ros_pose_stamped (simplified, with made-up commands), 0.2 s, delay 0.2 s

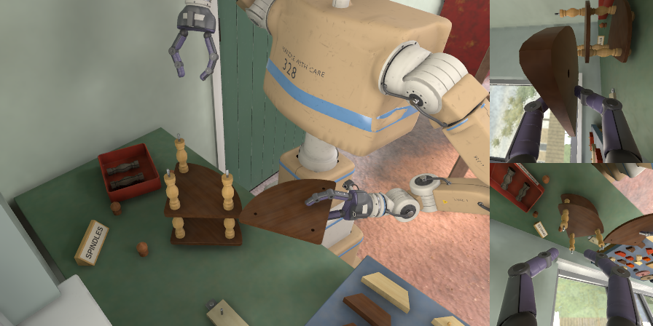R 352 -129 410, 34 28 -90, -64 77 0, 40, tips 0 -29 146, 0 28 146. L 240 209 173, 88 -47 10, 8 -6 -99, 5, tips 0 10 144, 0 -11 146. Base. Camera 687 590 802, -42 -62 -66, -83 56 0
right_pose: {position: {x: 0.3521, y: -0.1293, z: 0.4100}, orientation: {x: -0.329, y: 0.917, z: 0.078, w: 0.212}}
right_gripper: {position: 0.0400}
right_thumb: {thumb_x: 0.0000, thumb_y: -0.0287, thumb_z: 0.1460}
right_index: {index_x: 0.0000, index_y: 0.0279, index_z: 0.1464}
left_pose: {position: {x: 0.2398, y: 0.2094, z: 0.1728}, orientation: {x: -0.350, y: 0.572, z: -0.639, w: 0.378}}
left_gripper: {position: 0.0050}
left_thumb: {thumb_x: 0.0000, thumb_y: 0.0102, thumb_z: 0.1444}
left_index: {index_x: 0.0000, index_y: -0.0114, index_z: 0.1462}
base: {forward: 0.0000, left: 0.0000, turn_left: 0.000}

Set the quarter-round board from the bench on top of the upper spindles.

right_pose: {position: {x: 0.3515, y: -0.1294, z: 0.4104}, orientation: {x: -0.333, y: 0.916, z: 0.079, w: 0.210}}
right_gripper: {position: 0.0401}
right_thumb: {thumb_x: 0.0000, thumb_y: -0.0289, thumb_z: 0.1459}
right_index: {index_x: 0.0000, index_y: 0.0278, index_z: 0.1465}
left_pose: {position: {x: 0.2901, y: 0.2193, z: 0.2515}, orientation: {x: -0.308, y: 0.589, z: -0.665, w: 0.340}}
left_gripper: {position: 0.0000}
left_thumb: {thumb_x: 0.0000, thumb_y: -0.0183, thumb_z: 0.1266}
left_index: {index_x: 0.0000, index_y: 0.0326, index_z: 0.1131}
